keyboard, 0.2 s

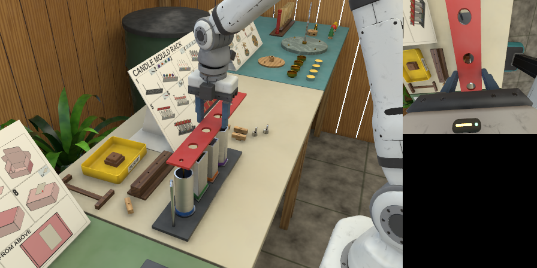R 32 468 776, 1 100 0, 91 -1 -41, 56. Base. Camera 686, 0 55 84, 100 -1 0

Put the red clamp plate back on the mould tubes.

> a17 f12 s6 x10
